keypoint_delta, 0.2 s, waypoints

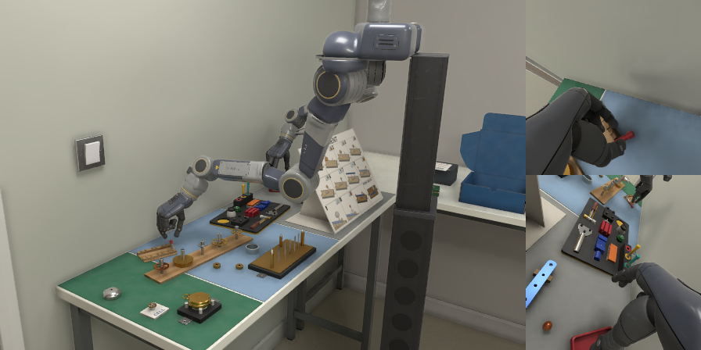R 75 578 1868, 0 100 0, -64 0 -77, 95, tips 15 -8 124, 24 102 125, 6 102 125, -10 40 66, -21 39 59. L -275 628 1386, -1 100 2, 94 0 33, 9, tips 15 -30 124, 15 -64 125, 6 -43 74, -10 -40 66, -22 -39 60. Base. Camera 666, 0 30 95, 100 -2 0

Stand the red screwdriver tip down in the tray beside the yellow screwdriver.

R500500500t500500500i500500500m500499500r500500500l500500500 L500502500505501501496501499t500499500i500500500m500500499r500500500l500500500 B500500500
